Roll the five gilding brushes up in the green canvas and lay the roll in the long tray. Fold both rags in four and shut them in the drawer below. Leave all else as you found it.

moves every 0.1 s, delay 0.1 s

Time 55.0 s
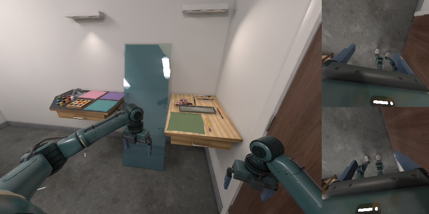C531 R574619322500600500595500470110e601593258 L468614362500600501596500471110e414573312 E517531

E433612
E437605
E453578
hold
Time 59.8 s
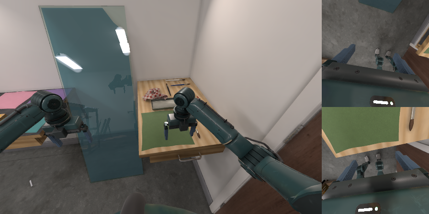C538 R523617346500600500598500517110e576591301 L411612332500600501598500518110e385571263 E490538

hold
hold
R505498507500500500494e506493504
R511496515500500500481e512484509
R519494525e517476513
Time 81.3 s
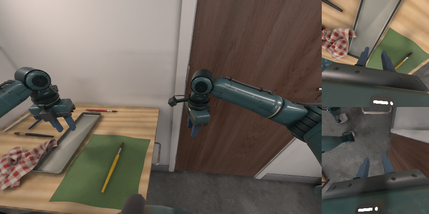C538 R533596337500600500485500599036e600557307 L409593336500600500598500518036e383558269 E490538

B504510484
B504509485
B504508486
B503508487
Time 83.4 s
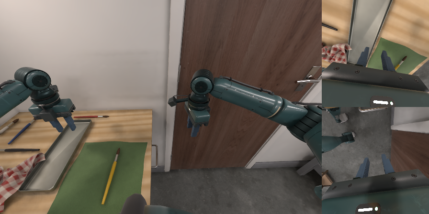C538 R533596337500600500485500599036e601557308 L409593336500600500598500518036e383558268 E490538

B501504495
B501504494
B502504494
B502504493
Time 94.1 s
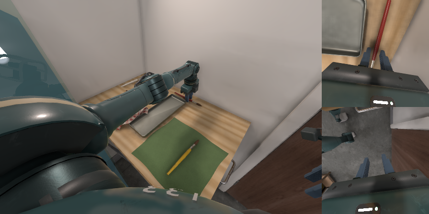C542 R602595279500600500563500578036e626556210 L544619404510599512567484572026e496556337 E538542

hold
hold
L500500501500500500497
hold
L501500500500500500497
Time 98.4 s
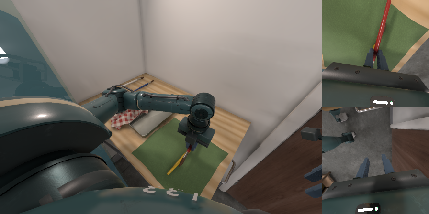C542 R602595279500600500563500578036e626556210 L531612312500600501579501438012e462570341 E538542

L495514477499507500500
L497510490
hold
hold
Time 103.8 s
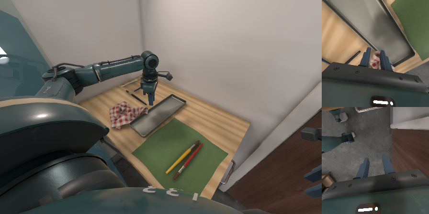C542 R602595279500600500563500578036e626556210 L488602379500600500478500402029e425550338 E538542

L474500535500518500500
L474500535500519500500
L474500535501519500500
L473503534501518500500
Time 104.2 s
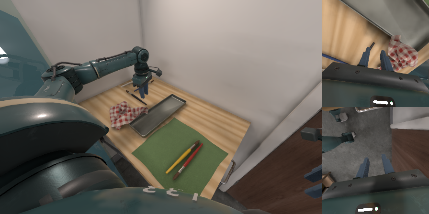C542 R602595279500600500563500578036e626556210 L476602394500600500453500412029e427550339 E538542

L470511533501516500500
L468518530500513500500
L473519524500510500500
L480515517501507500500
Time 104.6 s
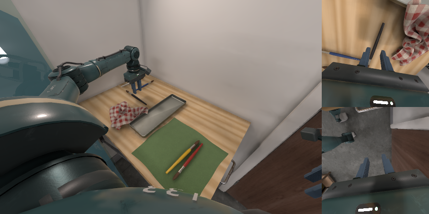C542 R602595279500600500563500578036e626556210 L464607407501600499436500423029e431551340 E538542

L489508509501504500500
hold
hold
hold
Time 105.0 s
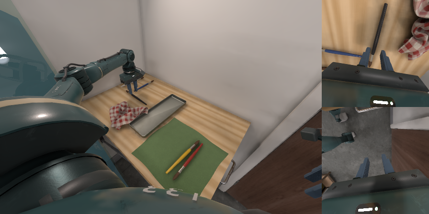C542 R602595279500600500563500578036e626556210 L460610410501600500432500427029e432552341 E538542

L500508501500501501500
L500516502500501501496
L500521502
L499519501
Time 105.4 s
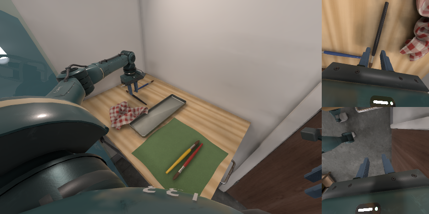C542 R602595279500600500563500578036e626556210 L460614411500600500431500427025e434554341 E538542

L500512501501501500500
hold
hold
hold
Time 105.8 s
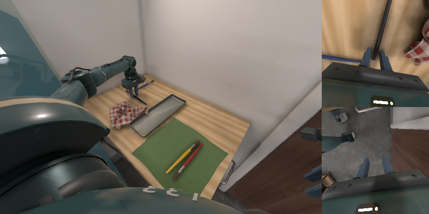C542 R602595279500600500563500578036e626556210 L460619411500600501431500428025e435555341 E538542

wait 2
L500501500
L500502500
L500503499
L500503500
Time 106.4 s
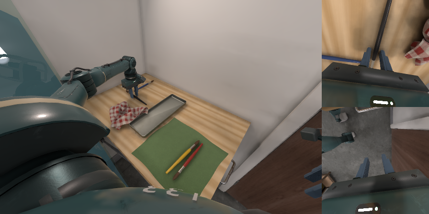C542 R602595279500600500563500578036e626556210 L460619411500600501431500428025e435555341 E538542

L500503500
L500503500
L500503500
L500503500499499500500
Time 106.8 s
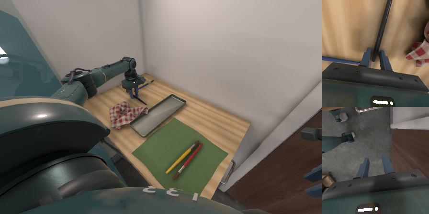C542 R602595279500600500563500578036e626556210 L460620411500600501431500428025e435556341 E538542

L500504500
L500500500500500500500
hold
hold
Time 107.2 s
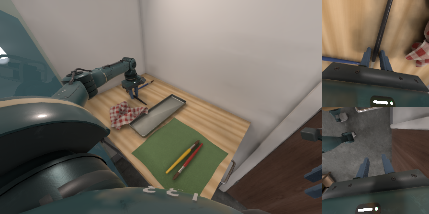C542 R602595279500600500563500578036e626556210 L460620411500600500431500428025e435556341 E538542

hold
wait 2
L500500500500500500497
hold
L500500500500500500497
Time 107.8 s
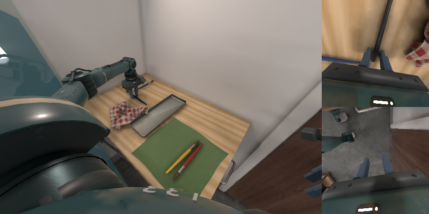C542 R602595279500600500563500578036e626556210 L460620411500600500431500428023e435556341 E538542

hold
L500500500500500500497
hold
L500500500500500500497
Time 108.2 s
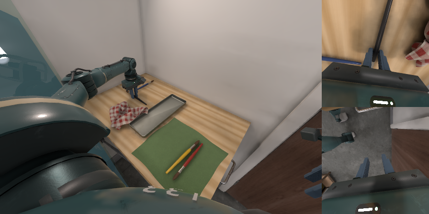C542 R602595279500600500563500578036e626556210 L460620411500600500431500428017e435556341 E538542

hold
L500500500500500500497
hold
L500500500500500500497
L500500500500500500497
hold
L500500500500500500497
hold
L500497500
L502488500
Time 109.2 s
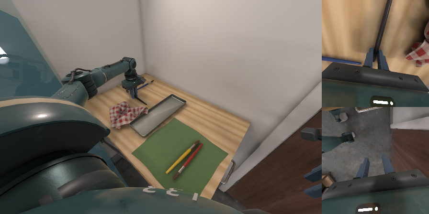C542 R602595279500600500563500578036e626556210 L460620411500600500431500428013e435556341 E538542

L507477499500498500500
L515470494499494500500
L524468489499491500500
L533473484500487500500
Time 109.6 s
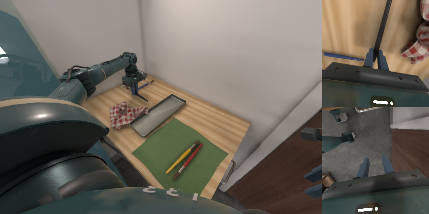C542 R602595279500600500563500578036e626556210 L464611410500600500435500424013e434553341 E538542

L538480479500483501500
L537487474499482500500
L535491470499482500500
L530497465500482500500
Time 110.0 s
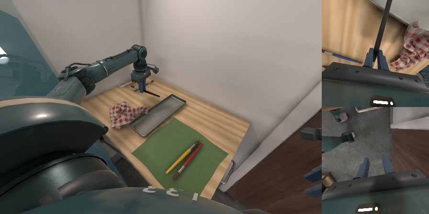C542 R602595279500600500563500578036e626556210 L477603402500600500452500412013e434552341 E538542

L526500463500482500500e492500497
L525501461499481500500
L526501461499481500500
L526501461500481500500
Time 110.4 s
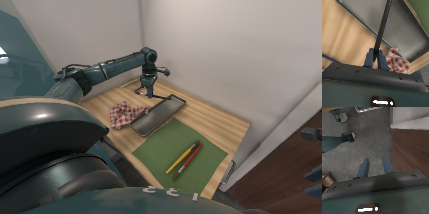C542 R602595279500600500563500578036e626556210 L491602385499600500480500402013e431553340 E538542

L525501462500482499500
L525501462499482499500
L526501461499482500500
L526501462499482500500
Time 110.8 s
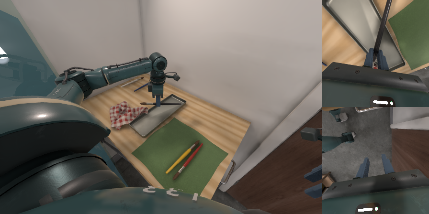C542 R602595279500600500563500578036e626556210 L501603369500600500506500400013e433556340 E538542

L526501462500481500500
L526501462500481500500
L526501461499482500500e519506504
L525501461499482500500
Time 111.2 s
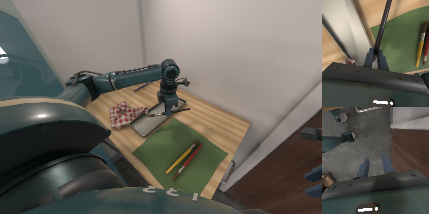C542 R602595279500600500563500578036e626556210 L512603353500600500532500405013e440559342 E538542

L524501462500482500500
L522503459500483500500
L520505457500486500500
L517508454500488500500
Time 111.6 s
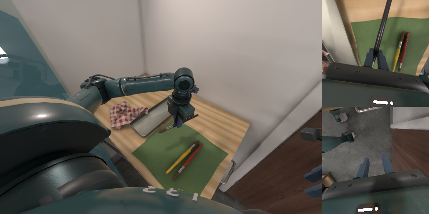C542 R602595279500600500563500578036e626556210 L522604336500600500554500416013e450564342 E538542

L516510452499489500500e526512498
L515511451499489500500e527507499
L515511452500489500500e529507498
L513514454500490500500
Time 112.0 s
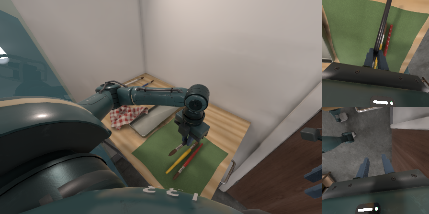C542 R602595279500600500563500578036e626556210 L529608316500600500567500425013e462568341 E538542

L511517461500492500500
L506521476500495500500
L502521488
L500513497
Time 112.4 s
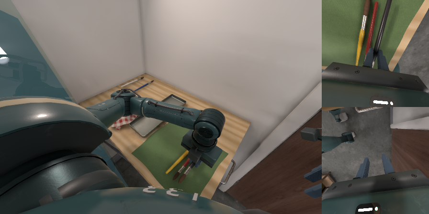C542 R602595279500600500563500578036e626556210 L533616302500600500574500432013e468574338 E538542

hold
hold
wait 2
L500500500
L500501500
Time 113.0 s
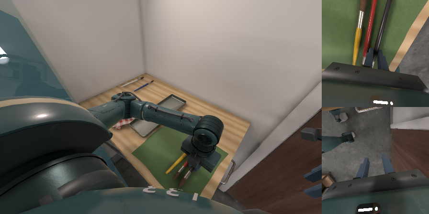C542 R602595279500600500563500578036e626556210 L533618302500600500574500432013e468575338 E538542

L500503500
L500504501
L500503500
L500503500
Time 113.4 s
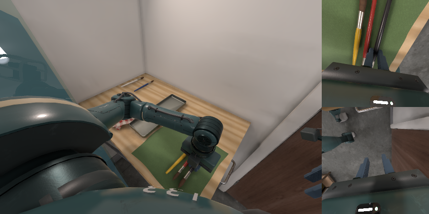C542 R602595279500600500563500578036e626556210 L533620302500600500574500432013e468575338 E538542

L500503500
L500503500
L500503500
L500500500
hold
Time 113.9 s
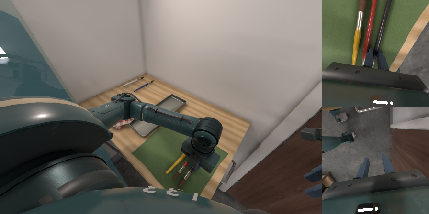C542 R602595279500600500563500578036e626556210 L533620302500600500574500432013e468576337 E538542

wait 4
L500500500499501500505
hold
L500500500500500500500
hold
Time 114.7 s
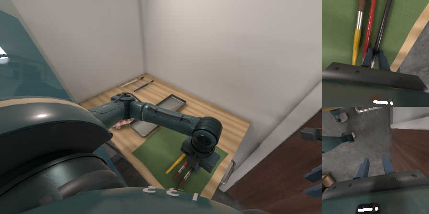C542 R602595279500600500563500578036e626556210 L533620302500600499573499432018e467576337 E538542

hold
hold
L500490500
L499480503
L496475515501500499500
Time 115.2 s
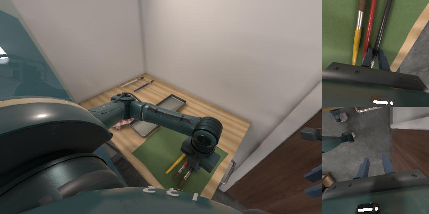C542 R602595279500600500563500578036e626556210 L533618302500600500573499432018e468574338 E538542

L491477529502500498503
L487481540503500497500
L486484546504500497505
L486487547504500497500
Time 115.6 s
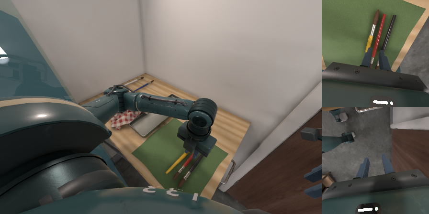C542 R602595279500600500563500578036e626556210 L529609315504600503573499432024e457567342 E538542

L486487548504499497500
L486486548504500497500
L485487548504500497500
L482491546504500496500
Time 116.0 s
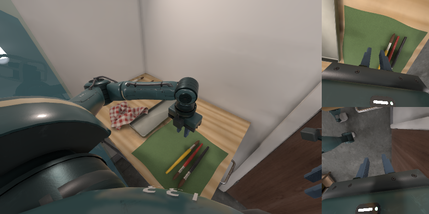C542 R602595279500600500563500578036e626556210 L523603335508599509573500432024e444561342 E538542

L478495546504499496503
L475498545504500496500
L475499545504500496500
L475499544505499496500
